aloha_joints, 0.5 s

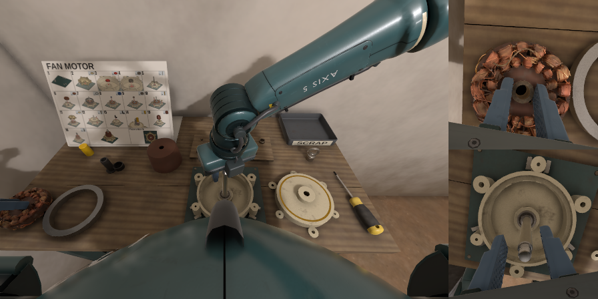R joints 121 12 -117 121 -80 57 78, 337 2 139, 14 6 -99, 40 -92 0, 38. L joints 105 117 -117 102 -87 57 -28, 297 575 45, 40 -10 -91, -20 -98 2, 24. Torso joints 385. Base. Head 0 49. Camera 109 2 490, 66 0 -75, 0 -100 0
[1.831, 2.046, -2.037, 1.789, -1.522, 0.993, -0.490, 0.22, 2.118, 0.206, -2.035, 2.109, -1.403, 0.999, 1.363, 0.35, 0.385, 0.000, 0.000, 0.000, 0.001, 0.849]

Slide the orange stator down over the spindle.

[1.806, 2.088, -1.833, 2.190, -1.643, 1.163, -0.092, 0.00, 2.175, 0.358, -1.966, 2.055, -1.292, 1.081, 1.054, 0.35, 0.385, 0.000, 0.000, 0.000, 0.002, 0.849]
